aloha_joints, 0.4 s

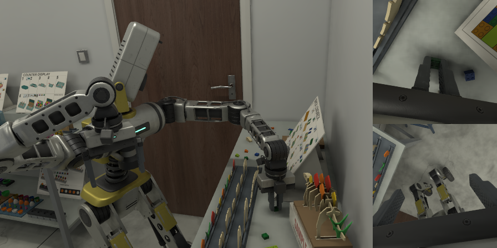R joints 137 59 -100 109 -57 110 -102, 340 -260 297, 0 0 -100, -41 -91 0, 110. L joints 88 29 -97 70 91 -82 -3, 548 179 16, 0 0 -100, 68 73 0, 15. Torso joints 324. Base. Camera 916 -630 651, -63 70 -34, 76 64 -10
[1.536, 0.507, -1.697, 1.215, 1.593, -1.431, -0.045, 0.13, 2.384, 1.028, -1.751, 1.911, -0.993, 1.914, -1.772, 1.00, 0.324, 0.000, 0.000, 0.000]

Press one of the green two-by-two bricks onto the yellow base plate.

[1.596, 0.522, -1.713, 1.239, 1.634, -1.459, -0.042, 0.00, 2.386, 1.027, -1.750, 1.908, -0.992, 1.916, -1.771, 1.00, 0.323, 0.000, 0.000, 0.000]
